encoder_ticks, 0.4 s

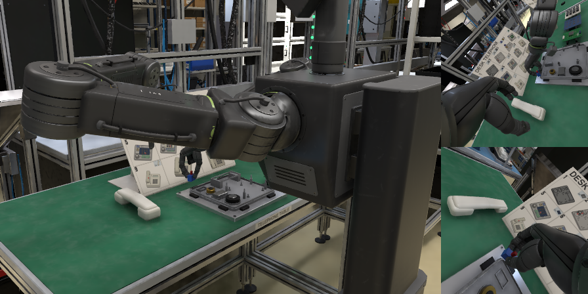R joints 95 31 -112 115 47 -58 79, 491 -28 75, -1 0 -100, 93 38 -1, 9, tips 13 28 105, 20 50 105, 6 49 106, -8 35 47, -18 35 43. L joints 121 67 -108 133 89 -56 28, 420 162 232, 0 0 -100, -76 65 0, 52, tips 13 -7 105, 20 -71 105, 5 -72 105, -8 -34 55, -18 -33 50. Torso joints 756. Base. Camera -361 742 506, 66 -69 -29, -72 -69 0
3134,2404,773,3361,2587,1393,2949,9,13,28,105,20,50,105,6,49,106,-8,35,47,-18,35,43,3422,2814,820,3561,3061,1406,2369,52,13,-7,105,20,-71,105,5,-72,105,-8,-34,55,-18,-33,50,756,0,0,2048

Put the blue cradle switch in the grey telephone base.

3128,2394,739,3410,2537,1227,3207,0,13,44,100,19,44,102,5,40,102,-9,36,47,-18,35,43,3423,2813,821,3560,3064,1404,2368,52,13,-7,105,20,-71,105,5,-72,105,-8,-34,55,-18,-33,50,755,0,0,2048
